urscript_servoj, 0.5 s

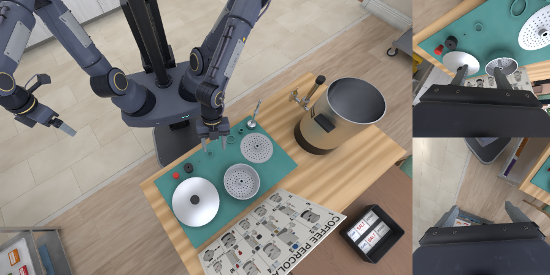R joints 23 -20 5 109 -17 85 22, 250 -360 293, 0 0 -100, 64 77 0, 110. L joints 13 14 38 123 -52 41 48, 421 133 170, 40 -6 -91, 16 99 1, 60. Torso joints 541. Base. Camera 680 55 872, -40 8 -91, 27 96 -3
servoj([0.4028, -0.3551, 0.0919, 1.9073, -0.3006, 1.4763, 0.3911]) # right
rq_move(0) # right
servoj([0.2286, 0.2370, 0.6563, 2.1473, -0.9132, 0.7171, 0.8415]) # left
rq_move(116) # left
set_torso([0.541])
set_base([0.000, 0.000, 0.0000])

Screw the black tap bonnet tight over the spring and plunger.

servoj([0.4029, -0.3544, 0.0914, 1.9082, -0.3004, 1.4754, 0.3909]) # right
servoj([-0.1067, 0.6094, 0.5752, 2.0774, -1.2924, 0.7754, 1.3642]) # left
